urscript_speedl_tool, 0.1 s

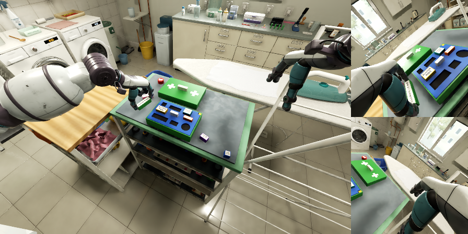R 348 297 367, 0 100 0, 14 0 99, 119, tips 21 -14 152, 30 130 154, 6 130 155. L -160 471 497, 0 100 3, -64 2 -76, 49, tips 21 -12 154, 22 -107 155, 8 -55 86. Camera 574, 0 77 64, 100 0 0

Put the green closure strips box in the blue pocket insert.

speedl(in_tool([0.000, 0.000, 0.000, 0.00, 0.00, 0.00]), a=5) # right
rq_move(0) # right
set_thumb([0.000, 0.000, 0.000]) # right
set_index([0.000, 0.000, 0.000]) # right
set_middle([0.000, 0.000, 0.000]) # right
speedl(in_tool([0.109, -0.014, -0.022, 0.15, -0.16, 1.36]), a=5) # left
rq_move(182) # left
set_thumb([0.000, 0.000, 0.000]) # left
set_index([0.000, 0.000, 0.000]) # left
set_middle([0.000, 0.000, -0.014]) # left
